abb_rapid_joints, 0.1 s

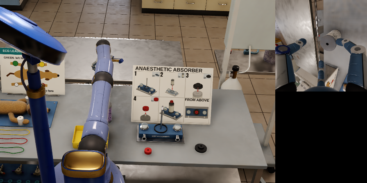R joints 5 69 24 30 -26 54 -140, 833 9 152, 48 1 -88, -74 53 -41, 90, tips 0 -53 147, 46 27 147, -46 27 147. Torso joints 567. Base. Camera -1065 -146 1391, 81 -1 -59, 1 -100 3
MoveAbsJ [5.3,69.0,23.8,30.1,-25.6,54.4,-140.1], vmax, fine, tool0;
g_MoveTo 90.5;
Set_thumb [0.0,-53.2,146.6];
Set_index [46.0,26.7,146.6];
Set_middle [-46.1,26.9,146.6];
Set_torso [567.1];
Set_base [0.0,0.0,0.0];

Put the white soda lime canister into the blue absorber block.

MoveAbsJ [5.5,68.8,23.6,31.4,-25.8,52.7,-139.8], vmax, fine, tool0;
Set_thumb [0.0,-53.4,146.7];
Set_middle [-46.3,27.1,146.3];
Set_base [0.1,0.0,0.0];
